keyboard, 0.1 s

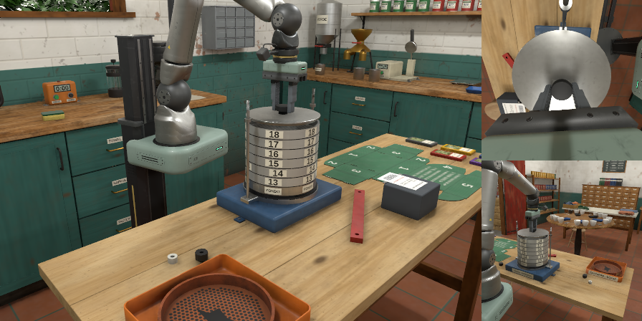R 115 225 1063, 0 100 0, -77 0 64, 39. Base. Camera 512, 0 34 94, 100 0 0

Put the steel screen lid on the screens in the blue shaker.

> f4 x10
